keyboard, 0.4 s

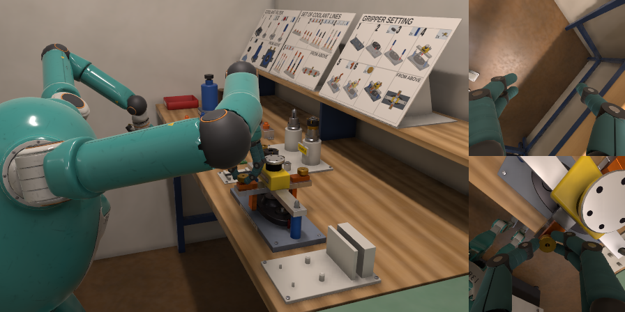R 16 397 928, 0 100 0, 88 -1 -47, 17, tips 0 -19 144, 12 14 146, -12 17 146. L -324 562 1502, 8 94 34, 53 -33 78, 94, tips 0 56 146, 12 -54 147, -12 -55 147. Base. Camera 1417, 0 35 94, 100 1 0

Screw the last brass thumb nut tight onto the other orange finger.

R> d1 f1 s1 e51 x15
